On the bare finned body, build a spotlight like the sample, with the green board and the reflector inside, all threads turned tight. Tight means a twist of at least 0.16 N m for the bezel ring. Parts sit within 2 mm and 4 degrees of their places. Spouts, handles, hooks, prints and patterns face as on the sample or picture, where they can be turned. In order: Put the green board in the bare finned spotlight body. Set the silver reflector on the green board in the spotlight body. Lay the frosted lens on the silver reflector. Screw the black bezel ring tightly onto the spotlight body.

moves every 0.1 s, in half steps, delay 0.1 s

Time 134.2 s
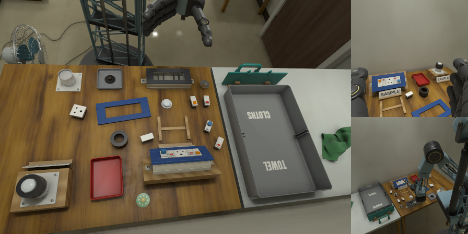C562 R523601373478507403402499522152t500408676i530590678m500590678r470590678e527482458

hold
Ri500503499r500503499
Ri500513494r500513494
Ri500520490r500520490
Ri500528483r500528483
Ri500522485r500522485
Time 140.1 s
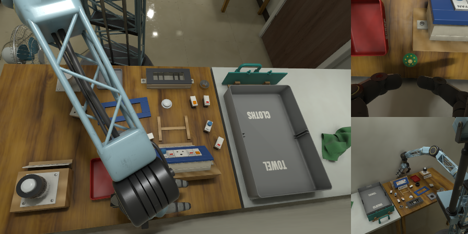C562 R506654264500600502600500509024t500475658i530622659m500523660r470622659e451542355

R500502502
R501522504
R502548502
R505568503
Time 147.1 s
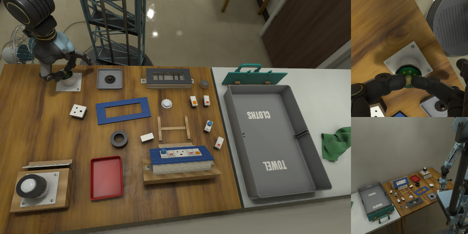C562 R426665373499600501551500586008t500482657i530595676m500513660r470594677e392487399

R500508500
hold
Rt500503500i500499500m500493497
hold
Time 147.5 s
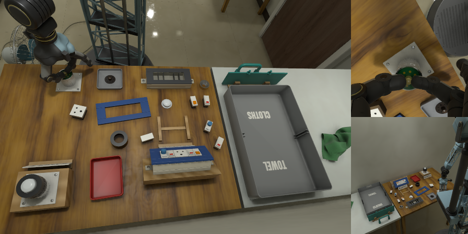C562 R426666373499600501551500586007t500482657i530595676m500513659r470594677e393488398

hold
R502496500
R502488500
R500484500
R500484500
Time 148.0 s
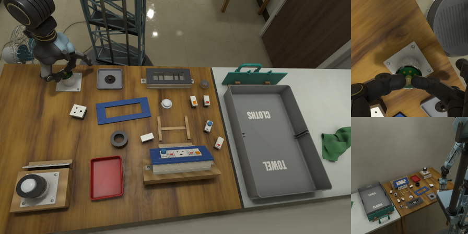C562 R426665373499600501551500586007t500482658i530594676m500512660r470594677e393487399

hold
R500498500
hold
hold
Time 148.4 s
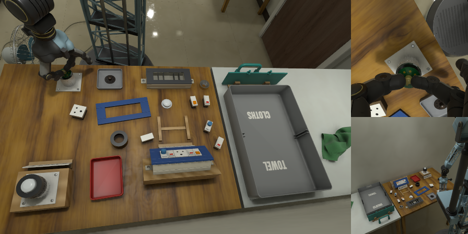C562 R426662373499600501551500586007t500481658i530594676m500512660r470594677e392486401

R500506500502500502500
R500512500
R500514498
R500510500
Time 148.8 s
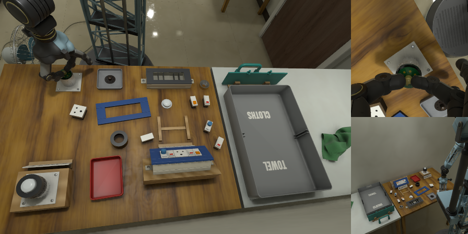C562 R426664373498600502551499586007t500481658i530594676m500512660r470594677e392487399

R500510500
R500510500
hold
R502506500
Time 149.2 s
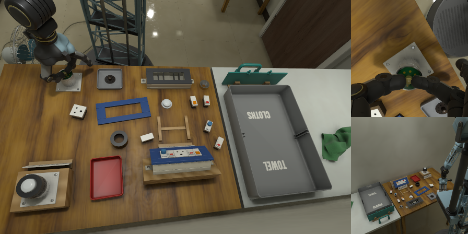C562 R426666373498600502551500586007t500482658i530594676m500513660r470594677e393488398

hold
hold
Rt500502499m500497498
R500504500t500500499m500499500
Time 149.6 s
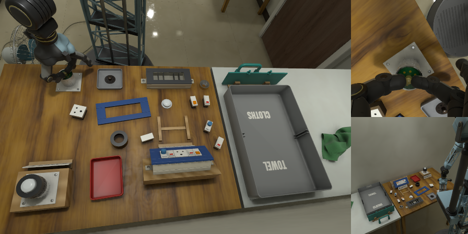C562 R426666373498600501551500586007t500482657i530594676m500513660r470594677e393488397

Rt500499500m500501500
hold
R500502500t500498500m500501500
R500498500i500502499m500502500r500502499
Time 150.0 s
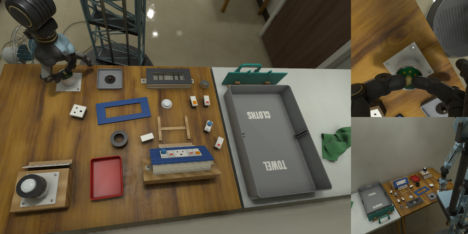C562 R426666373498600502551500586009t500482657i530594676m500514659r470594677e393488397

R500480500t500494501i500504498m500506500r500504498
R500460500t500492502i500517491m500509501r500516491
R500454500t500495501i500520489m500506501r500517491
R500460500t500499500i500516490r500516490
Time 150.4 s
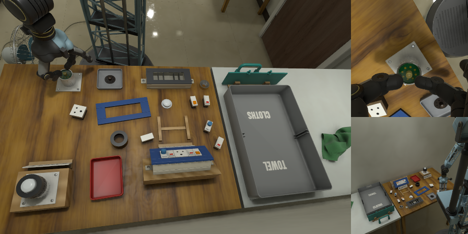C562 R426660373498600502551500586021t500476658i530604671m500520660r470604672e392485401

R500476500i500514490r500515489
Ri500510492r500512491
Ri500508494r500509493
hold
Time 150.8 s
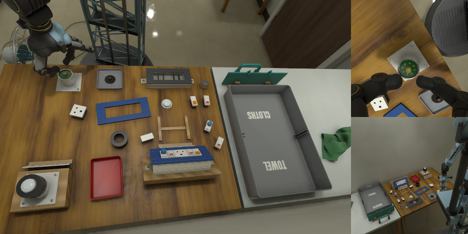C562 R426656373498600502551500586023t500476657i530621659m500522660r470623659e392481406

Rt500500501r500501499
Rt500492508m500508507
Rt500473519m500529518
Rt500448520m500547519r500502498
Rt500443511m500553510
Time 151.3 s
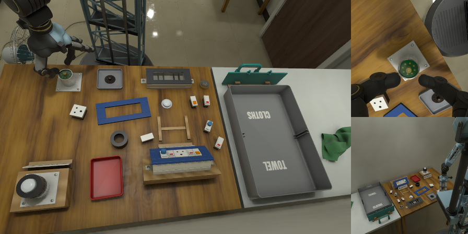C562 R426656373498600502551499586040t500468666i530624657m500532669r470623659e392481406

Rt500459501
Rt500479497m500523497
Rt500489497m500511498
Rt500494498
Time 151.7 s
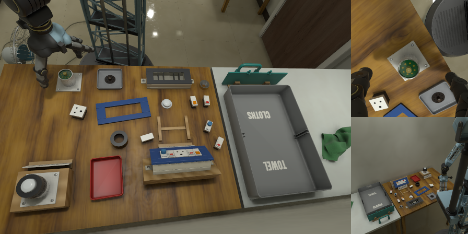C562 R426656373498600502551499586148t500413678i530624657m500584679r470623659e392481406

R502498500t500499499m500499500r500502498
R510486500t500504500m500494500
R523474502500500498500t500507500m500491500
R550472505497500496500t500509499m500490499r500502498
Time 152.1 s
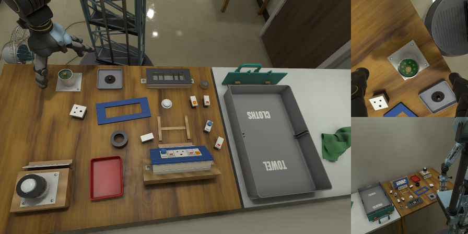C562 R427655373498600502551499586152t500410677i530624657m500587679r470623659e392481407

R578480505497498496500t500510499m500490499
R597486506497498496500t500509499m500490499
R605490506497498494500t500507500m500490500
R605492508497498493500t500506500m500489500
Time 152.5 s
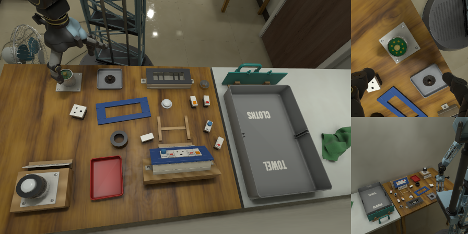C562 R442650374500600500551500586128t500422676i530624657m500573678r470622660e401477407

R605494508497498493500t500507500m500489500
R605496508496498491500t500508499m500489500
R605498508496498491500t500508499m500489500
R605500508497498493500t500508499m500489500
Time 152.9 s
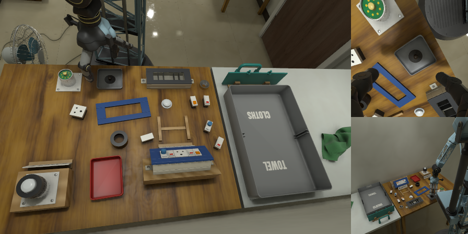C562 R466648376505600497550500587107t500430676i530624657m500560678r470622660e416475402

R607500508497498493500t500508500m500488500e569506479
R607502508496498491500t500509500m500495500
R605502506496498491500t500510500m500495500
R605502506497498493500t500510500m500496500
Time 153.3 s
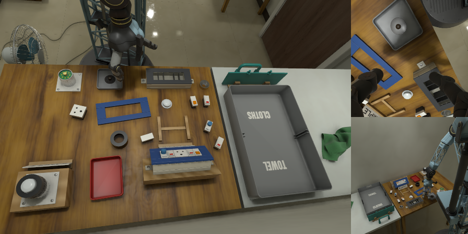C562 R486649378510599495549500587088t500437676i530624657m500549678r470622660e432476397

R605504508497498493500t500509500
R605506508494498491500t500505500
R605506506494498491500t500505500e573514490
R605508508497498493500t500505500e562522484
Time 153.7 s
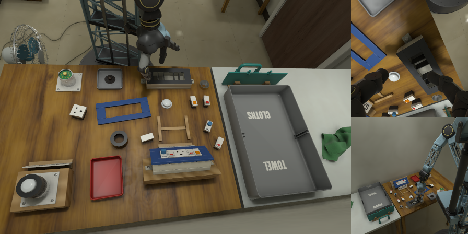C562 R512650379516598491548500588073t500448676i530624657m500545678r470622660e450478395

R603508505497498493500t500502500m500497500e562524484
R605510506497498493500t500506500i500498502m500489499r500501499e562528484
R607512508495498493500t500502500i500500499m500501500r500503497e560532482
R603518507495498493500m500503500r500504496e559540479
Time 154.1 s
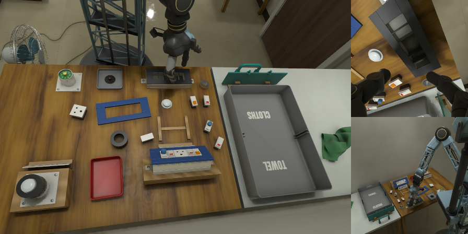C562 R536652381521597489547500588066t500452676i530624658m500541678r470621660e464483391

R601522507497498493500i500502498e559544477
R593532507497498493500i500503497e556550475
R576540504497498493500i500503497
R547540501i500505496
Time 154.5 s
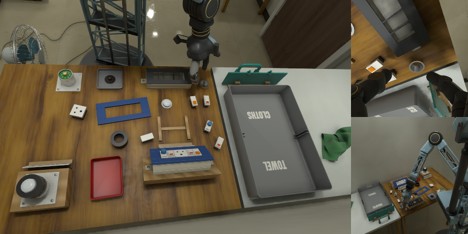C562 R558657383525596487546500589066t500454676i530621660m500543678r470621660e477493386

R520536500
R504522499i500505496
R500508500
hold
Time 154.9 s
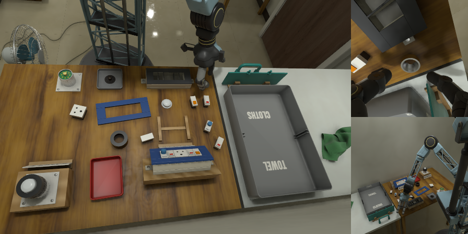C562 R565665384527595486545500589067t500454676i530623658m500544678r470621660e482502381

hold
hold
hold
R500512502t500503500m500497500r500504497e490522480
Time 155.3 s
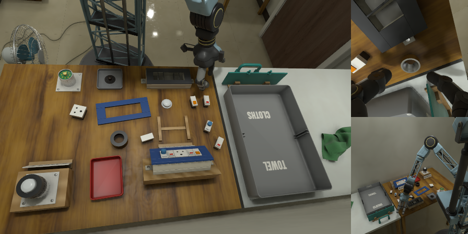C562 R565665384527595486545500589067t500454676i530625657m500544678r470621660e482502381

R503524504t500505500m500495500e483544463
R502530502e482550461
R502526500t500505500m500495500e486542468
R500520500t500505500m500495500e487536474
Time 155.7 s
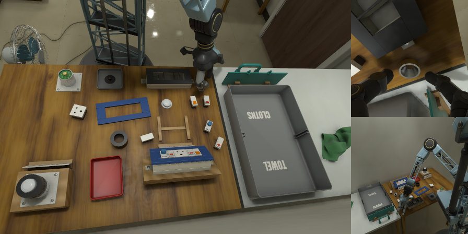C562 R565670384527595486545500589059t500458676i530625657m500539678r470624657e480509375

R498516502t500505500m500495500e486530478
Rt500505500m500495500e489520486
R500502500t500505500m500495500
Rt500505500m500495500
